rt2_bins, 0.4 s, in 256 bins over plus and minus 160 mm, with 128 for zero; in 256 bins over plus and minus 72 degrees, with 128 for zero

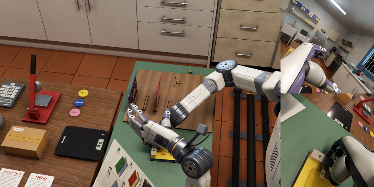R 556 -166 32, -8 6 -100, 100 2 -8, 8, tips 18 31 107, 18 61 109, 6 45 63, -10 43 56, -22 42 51. L 532 29 487, 38 -92 -11, -88 -33 -34, 96, tips 15 12 123, 21 -106 124, 4 -106 125, -13 -107 122, -28 -104 102. Base. Camera 378 761 1304, 17 -69 -71, -98 -20 -4

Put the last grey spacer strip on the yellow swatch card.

0 128 128 121 128 128 127 255 128 128 128 128 128 128 128 128 128 128 128 128 128 128 128 128 128 128 128 128 128 0 128 128 128 128 128 128 128 128 128 128 128 128 128 128 128 128 128 128
